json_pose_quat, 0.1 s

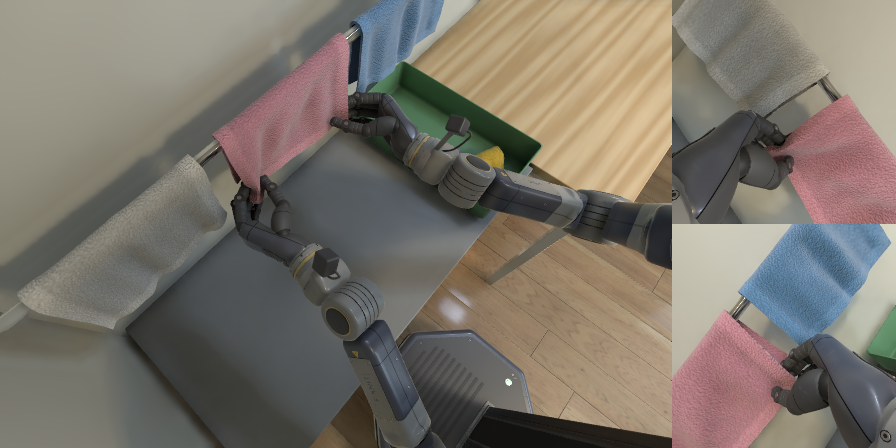R 601 -129 281, 76 65 0, 65 -76 0, 10, tips 15 34 124, 21 59 125, 4 60 125, -12 59 122, -28 61 109. L 601 49 285, 76 -65 0, -65 -76 0, 1, tips 17 -43 121, 21 -59 124, 4 -59 124, -12 -57 122, -28 -59 109. Camera 315 171 775, 28 -28 -92, -74 -67 -3
{"right": {"position": [0.601, -0.129, 0.281], "rotation": [0.243, -0.663, -0.243, -0.665], "gripper": 0.010, "thumb": [0.015, 0.034, 0.124], "index": [0.021, 0.059, 0.125], "middle": [0.004, 0.060, 0.125], "ring": [-0.012, 0.059, 0.122], "little": [-0.028, 0.061, 0.109]}, "left": {"position": [0.601, 0.049, 0.285], "rotation": [0.243, 0.664, -0.243, 0.664], "gripper": 0.001, "thumb": [0.017, -0.043, 0.121], "index": [0.021, -0.059, 0.124], "middle": [0.004, -0.059, 0.124], "ring": [-0.012, -0.057, 0.122], "little": [-0.028, -0.059, 0.109]}}

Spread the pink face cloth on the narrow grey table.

{"right": {"position": [0.600, -0.130, 0.281], "gripper": 0.003, "thumb": [0.016, 0.043, 0.121], "index": [0.021, 0.055, 0.124], "middle": [0.004, 0.058, 0.124], "ring": [-0.012, 0.055, 0.122], "little": [-0.027, 0.057, 0.109]}, "left": {"position": [0.601, 0.050, 0.284], "gripper": 0.000, "thumb": [0.017, -0.049, 0.119], "index": [0.020, -0.052, 0.122], "middle": [0.004, -0.056, 0.123], "ring": [-0.012, -0.056, 0.122], "little": [-0.028, -0.057, 0.109]}}
